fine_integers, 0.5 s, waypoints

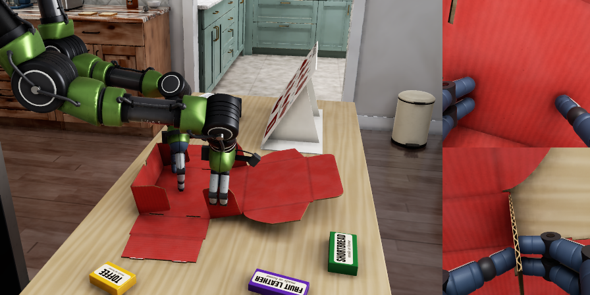R 588 -116 51, -4 -5 -100, -2 -100 5, 0, tips 0 -6 128, 12 8 129, -12 8 130. L 464 59 18, 0 1 -100, 23 -97 -1, 82, tips 0 49 145, 12 -50 146, -12 -50 146. Base. Camera 669 -1037 600, -8 91 -41, 100 9 0
58774,-11621,5148,30904,-355,-679,0,0,-638,12813,1152,767,12934,-1152,779,13046,46392,5887,1843,-31142,-3686,29,8194,0,4906,14500,1152,-4971,14596,-1151,-5026,14601,0,0,0

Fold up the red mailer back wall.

55577,-11163,5095,30955,-886,2132,18,0,684,11807,1151,-425,12272,-1152,-521,12176,46366,6038,266,-30978,-3706,105,8124,0,5411,14611,1151,-4660,14799,-1151,-4215,14804,-6,5,-1
